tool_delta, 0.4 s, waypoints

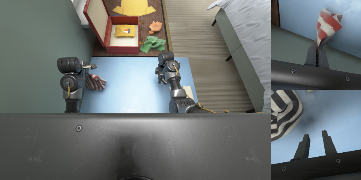R 182 732 407, 0 99 -17, -9 -17 -98, 30. L -309 604 378, -7 93 36, -3 36 -93, 3. Base. Head 0 66. Camera 1618, 0 91 41, 100 0 0

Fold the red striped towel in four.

R500500500 L503547521496500499498 B500500500
